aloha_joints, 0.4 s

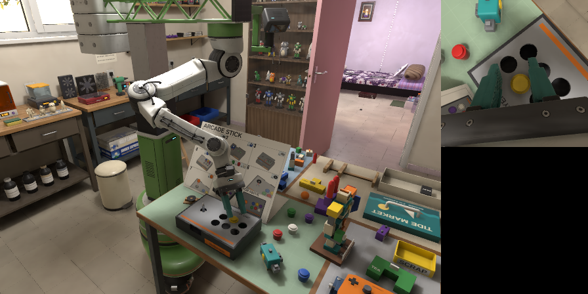R joints 121 79 -119 119 -152 46 62, 578 -365 95, 52 -38 -77, -59 -81 1, 39. Torso joints 513. Base. Camera 903 -1016 686, -46 78 -43, 86 50 -1
[2.112, 1.378, -2.081, 2.082, -2.652, 0.795, 1.077, 0.42, 0.513, 0.000, 0.000, 0.000]

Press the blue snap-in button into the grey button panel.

[1.858, 1.456, -2.019, 1.878, -2.451, 0.683, 0.986, 0.42, 0.514, 0.000, 0.000, 0.000]
